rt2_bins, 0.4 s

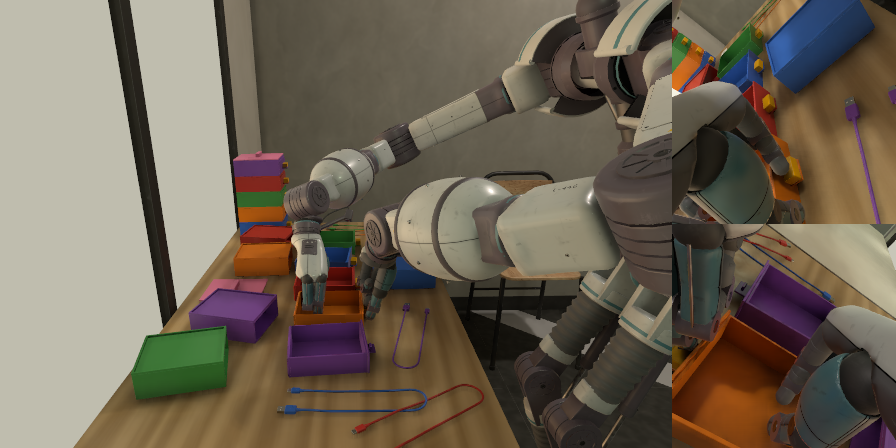R 666 85 25, -1 0 -100, 0 100 0, 3, tips 21 42 153, 24 75 156, 8 55 93. L 551 108 48, 21 -3 -98, -10 99 -5, 17, tips 21 -31 153, 23 -82 154, 9 -55 93. Base. Camera 591 970 509, 3 -95 -31, -100 -2 -3

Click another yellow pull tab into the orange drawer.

0 128 128 153 128 128 128 243 128 127 128 128 129 127 128 128 128 127 129 155 135 129 127 191 128 131 127 128 122 128 128 128 128 128 128 128
